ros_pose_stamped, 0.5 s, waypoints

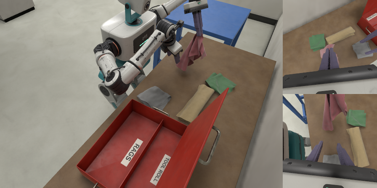R 365 -37 246, 1 47 -88, 94 -30 -15, 54. L 415 143 318, 48 -23 -84, -35 -93 6, 3. Base. Camera 704 -803 904, -38 53 -76, 81 59 1
right_pose: {position: {x: 0.3649, y: -0.0369, z: 0.2459}, orientation: {x: -0.792, y: -0.560, z: -0.145, w: 0.194}}
right_gripper: {position: 0.0542}
left_pose: {position: {x: 0.4153, y: 0.1427, z: 0.3178}, orientation: {x: 0.946, y: -0.163, z: 0.268, w: 0.078}}
left_gripper: {position: 0.0029}
base: {forward: 0.0000, left: 0.0000, turn_left: 0.000}

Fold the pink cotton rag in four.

right_pose: {position: {x: 0.4049, y: -0.0400, z: 0.2438}, orientation: {x: -0.672, y: -0.669, z: -0.168, w: 0.270}}
right_gripper: {position: 0.0618}
left_pose: {position: {x: 0.3980, y: 0.1549, z: 0.3343}, orientation: {x: 0.899, y: -0.244, z: 0.345, w: 0.113}}
left_gripper: {position: 0.0061}
base: {forward: -0.0001, left: 0.0000, turn_left: 0.000}
